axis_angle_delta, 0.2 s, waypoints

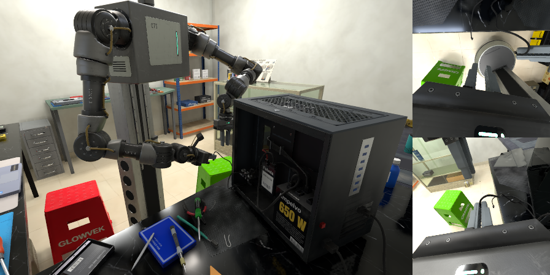R 323 39 883, 29 87 -39, 95 -31 2, 4. L 338 144 914, 4 -12 -99, -59 -81 7, 18. Base. Camera 730 -763 1321, -45 82 -36, 88 47 -2

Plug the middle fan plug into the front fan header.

right position: 0.8 -5.5 1.1; rotation: 0.28 -0.07 -0.96 7.3; gripper: 0.0
left position: 1.5 0.1 -2.1; rotation: 0.28 -0.14 0.95 5.8
base: 0.0 0.0 0.0
